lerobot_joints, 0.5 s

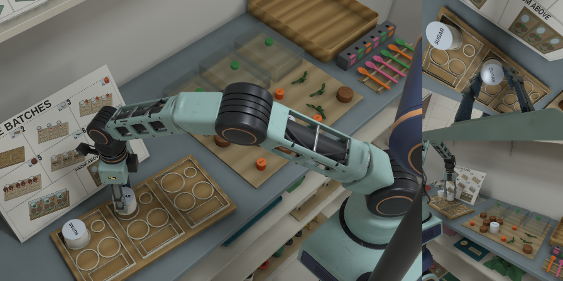R joints -46 53 -20 75 19 56 -22, 524 344 88, -1 0 -100, 71 -71 0, 57. Torso joints 422. Base. Camera -168 673 1251, 46 -42 -79, -67 -74 0
{"j1.pos": -46.4, "j2.pos": 52.5, "j3.pos": -19.5, "j4.pos": 75.2, "j5.pos": 18.8, "j6.pos": 55.8, "j7.pos": -21.6, "grip.pos": 41, "t1.pos": 422.1, "forward.pos": 0.0, "left.pos": 0.0, "turn_left.pos": 0.0}

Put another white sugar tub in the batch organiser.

{"j1.pos": -46.2, "j2.pos": 53.5, "j3.pos": -19.1, "j4.pos": 75.6, "j5.pos": 19.0, "j6.pos": 54.4, "j7.pos": -21.7, "grip.pos": 37, "t1.pos": 422.2, "forward.pos": 0.0, "left.pos": 0.0, "turn_left.pos": 0.0}
